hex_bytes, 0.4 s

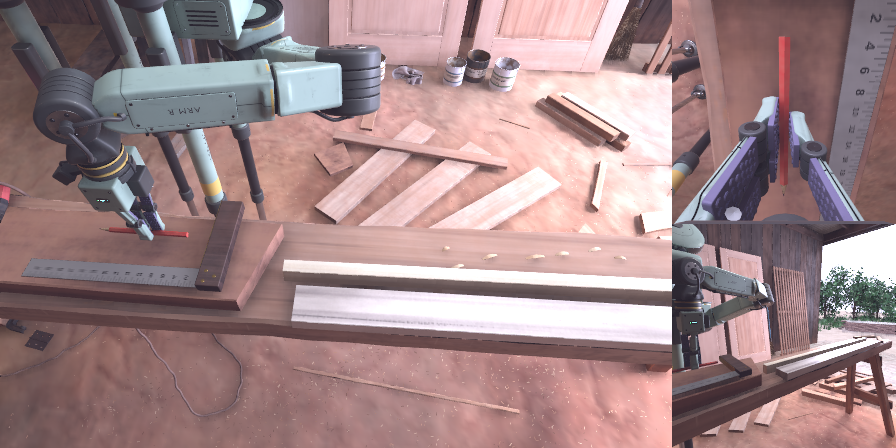R -319 559 431, 1 100 2, -9 2 -100, 8. Camera 646, 0 79 62, 100 0 0

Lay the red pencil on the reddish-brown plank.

7D681091480B809802FFF
